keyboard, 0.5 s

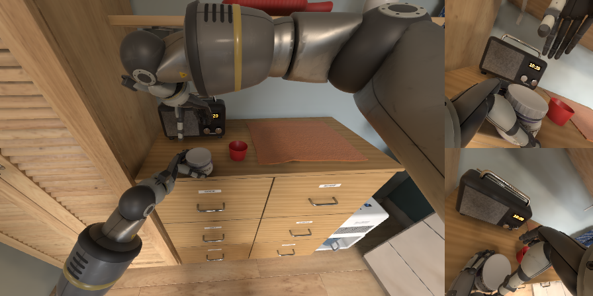R -84 208 360, 0 100 1, 45 -1 89, 81, tips 13 -10 103, 18 89 104, 3 90 105, -11 90 102, -24 88 86. L -75 331 352, 84 34 43, 40 17 -90, 81, tips 13 15 101, 18 -92 103, 3 -94 103, -10 -96 99, -24 -88 86. Camera 364, 0 61 79, 100 0 0

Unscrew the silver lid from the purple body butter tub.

R> d3 f38 s4 L> thumb 0 -4 0 index 0 4 2 middle 0 4 1 ring 0 12 1 little 0 3 2
